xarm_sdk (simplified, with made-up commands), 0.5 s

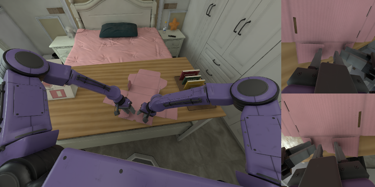R 418 61 36, 3 43 -90, -7 -90 -43, 40. L 423 140 36, -4 -44 -90, -7 -89 44, 40. Base. Head 10 53. Camera 122 14 680, 59 11 -80, 18 -98 0
right.set_servo_cartesian([418.5, 60.6, 35.5, -154.7, 0.2, -4.7])
right.set_gripper_position(361)
left.set_servo_cartesian([422.7, 139.5, 35.9, 153.8, 0.4, -4.6])
left.set_gripper_position(364)
base.move(0.0, 0.0, 0.0)
head.move(10.5, 53.4)

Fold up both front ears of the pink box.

right.set_servo_cartesian([456.9, -8.6, 104.4, -169.5, -0.2, -4.7])
left.set_servo_cartesian([470.4, 202.5, 104.3, 169.4, 0.0, -4.4])
left.set_gripper_position(365)
head.move(10.6, 53.4)
